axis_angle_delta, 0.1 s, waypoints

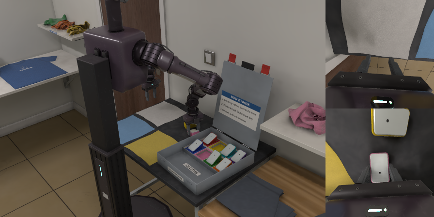R 379 -199 29, 0 0 -100, 91 -41 0, 49. L 480 248 82, 0 0 -100, -99 13 0, 51. Base. Camera -972 -1297 1137, 62 62 -48, 68 -73 -6

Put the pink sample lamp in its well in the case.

right position: 0.0 0.0 2.0; rotation: 0.92 0.36 0.14 0.1; gripper: 4.7
left position: -0.1 0.0 0.0; rotation: -0.41 0.90 0.13 0.2; gripper: 5.2
base: 0.0 0.0 0.0
